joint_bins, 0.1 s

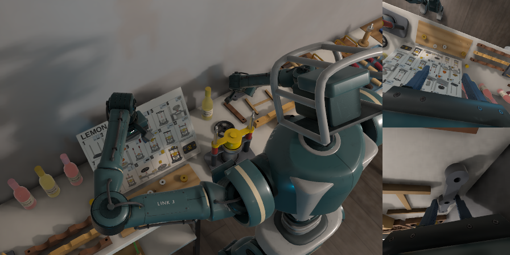R joints 66 16 -102 47 46 -74 118, 598 -288 16, 23 -57 -79, 93 37 0, 41. L joints 124 72 -114 110 102 -95 41, 401 361 333, 1 1 -100, -9 100 0, 78. Torso joints 483. Base. Camera -243 536 1321, 50 -30 -81, -53 -85 -1

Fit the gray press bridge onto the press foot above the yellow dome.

128 128 128 128 128 128 128 60 128 128 128 128 128 128 128 181 128 128 128 128
